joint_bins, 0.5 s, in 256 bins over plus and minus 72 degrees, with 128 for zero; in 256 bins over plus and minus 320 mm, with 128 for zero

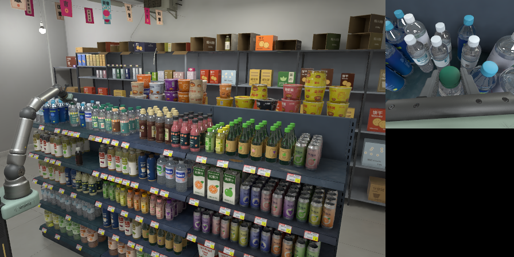R joints -14 21 7 53 -4 53 2, 687 216 525, 76 25 -60, 31 -95 0, 40. Torso joints 576. Base. Camera -850 -1835 896, 84 48 -25, 50 -87 0

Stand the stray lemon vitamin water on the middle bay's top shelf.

139 105 124 157 134 122 125 76 128 128 128 128
